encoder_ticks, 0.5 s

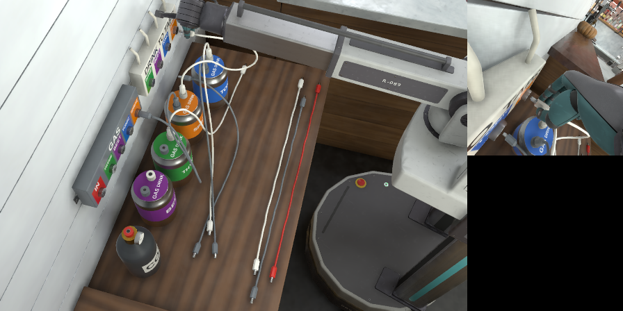R joints -15 94 258 -36 -82 87, 846 102 1064, 15 5 -99, 37 -93 1, 11, tips 15 34 122, 23 61 122, 6 60 122, -8 28 65, -17 31 56. Torso joints 709. Base. Camera 177 926 2155, 26 -42 -87, -85 -53 0
1880,3116,258,1634,1120,3040,11,15,34,122,23,61,122,6,60,122,-8,28,65,-17,31,56,709,0,0,2048

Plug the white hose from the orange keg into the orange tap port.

1882,3114,265,1635,1126,3035,0,19,55,113,21,49,119,6,49,117,-8,28,63,-17,31,57,709,0,0,2048
